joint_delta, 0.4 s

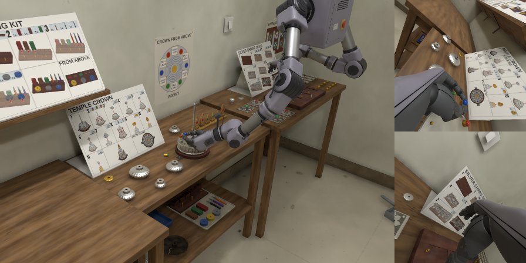R joints -34 8 138 149 63 -155, 308 -283 188, 12 -38 -92, 92 -30 25, 96, tips 15 -12 123, 26 105 124, 5 106 125, -16 106 122, -40 102 103. L joints -39 41 71 -105 -29 -89, 285 566 110, 97 -11 -20, -1 -91 42, 1, tips 13 -34 124, 21 -57 125, 5 -45 64, -12 -43 56, -28 -40 52. Torso joints 660. Base. Camera -662 1714 888, 55 -71 -45, -77 -63 5

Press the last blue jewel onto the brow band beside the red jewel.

R500499500500500500500t500500500 L533514455370538426499t504487496i499511495m500500500r500500500l500499499 B500500500
